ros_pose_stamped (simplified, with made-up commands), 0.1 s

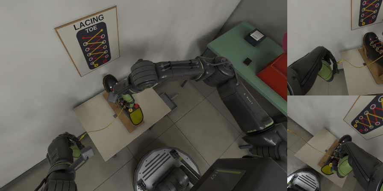R 489 37 257, -34 9 -93, 94 12 -33, 5, tips 17 32 107, 18 62 108, 6 43 74, -10 40 66, -21 39 59. L 476 253 243, 13 -35 -93, -98 -21 -6, 0, tips 18 -38 106, 19 -51 108, 6 -44 68, -10 -41 60, -22 -40 55. Base. Camera 314 154 800, 27 -34 -90, -62 -78 11
right_pose: {position: {x: 0.4895, y: 0.0371, z: 0.2573}, orientation: {x: -0.658, y: -0.731, z: 0.082, w: 0.161}}
right_gripper: {position: 0.0054}
right_thumb: {thumb_x: 0.0172, thumb_y: 0.0322, thumb_z: 0.1067}
right_index: {index_x: 0.0180, index_y: 0.0620, index_z: 0.1083}
right_middle: {middle_x: 0.0064, middle_y: 0.0433, middle_z: 0.0742}
right_ring: {ring_x: -0.0097, ring_y: 0.0400, ring_z: 0.0659}
right_little: {little_x: -0.0211, little_y: 0.0392, little_z: 0.0592}
left_pose: {position: {x: 0.4762, y: 0.2528, z: 0.2428}, orientation: {x: 0.760, y: -0.621, z: 0.164, w: 0.097}}
left_gripper: {position: 0.0000}
left_thumb: {thumb_x: 0.0179, thumb_y: -0.0383, thumb_z: 0.1055}
left_index: {index_x: 0.0192, index_y: -0.0514, index_z: 0.1075}
left_middle: {middle_x: 0.0062, middle_y: -0.0437, middle_z: 0.0681}
left_ring: {ring_x: -0.0100, ring_y: -0.0412, ring_z: 0.0603}
left_little: {little_x: -0.0219, little_y: -0.0403, little_z: 0.0546}
base: {forward: 0.0000, left: 0.0000, turn_left: 0.000}

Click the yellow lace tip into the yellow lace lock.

right_pose: {position: {x: 0.4895, y: 0.0373, z: 0.2577}, orientation: {x: -0.659, y: -0.730, z: 0.082, w: 0.161}}
right_gripper: {position: 0.0055}
right_thumb: {thumb_x: 0.0172, thumb_y: 0.0317, thumb_z: 0.1065}
right_index: {index_x: 0.0180, index_y: 0.0619, index_z: 0.1082}
right_middle: {middle_x: 0.0063, middle_y: 0.0436, middle_z: 0.0739}
right_ring: {ring_x: -0.0098, ring_y: 0.0399, ring_z: 0.0652}
right_little: {little_x: -0.0211, little_y: 0.0386, little_z: 0.0596}
left_pose: {position: {x: 0.4807, y: 0.1992, z: 0.2473}, orientation: {x: 0.764, y: -0.607, z: 0.200, w: 0.090}}
left_thumb: {thumb_x: 0.0180, thumb_y: -0.0402, thumb_z: 0.1045}
left_index: {index_x: 0.0198, index_y: -0.0494, index_z: 0.1063}
left_middle: {middle_x: 0.0061, middle_y: -0.0440, middle_z: 0.0676}
left_ring: {ring_x: -0.0100, ring_y: -0.0411, ring_z: 0.0598}
left_little: {little_x: -0.0212, little_y: -0.0403, little_z: 0.0538}
base: {forward: 0.0001, left: 0.0000, turn_left: 0.000}
